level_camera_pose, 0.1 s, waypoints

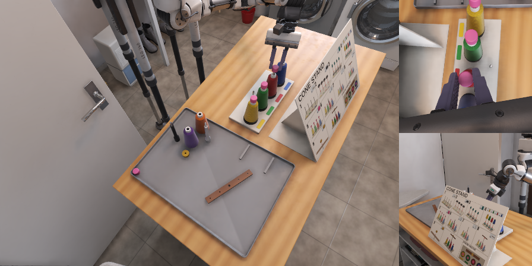R 214 646 640, -17 87 -47, -94 0 34, 23. Base. Camera 820, -9 86 50, 99 11 0
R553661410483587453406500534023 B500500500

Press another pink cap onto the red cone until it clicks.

R553663410483586453406500534000
